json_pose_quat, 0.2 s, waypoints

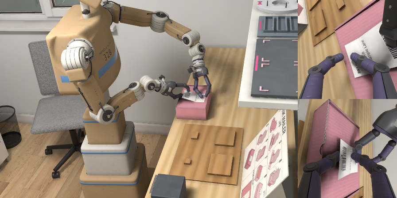R 441 48 98, 72 47 -51, 61 -7 79, 17, tips 0 -19 146, 0 15 147. L 530 33 89, 12 -65 -75, -79 39 -47, 12, tips 0 14 145, 0 -15 147. Base. Camera 580 -1662 1140, -16 83 -53, 99 13 -11
{"right": {"position": [0.441, 0.048, 0.098], "rotation": [0.140, 0.560, 0.666, 0.473], "gripper": 0.017, "thumb": [0.000, -0.019, 0.146], "index": [0.000, 0.015, 0.147]}, "left": {"position": [0.530, 0.033, 0.089], "rotation": [0.106, 0.436, -0.826, 0.340], "gripper": 0.012, "thumb": [0.000, 0.014, 0.145], "index": [0.000, -0.015, 0.147]}, "base": [0.000, 0.000, 0.000]}

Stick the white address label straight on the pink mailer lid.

{"right": {"position": [0.440, 0.049, 0.099], "rotation": [0.139, 0.560, 0.665, 0.473], "thumb": [0.000, -0.018, 0.146]}, "left": {"position": [0.528, 0.034, 0.081], "rotation": [0.105, 0.438, -0.827, 0.336], "gripper": 0.031, "thumb": [0.000, 0.033, 0.150], "index": [0.000, -0.015, 0.146]}}
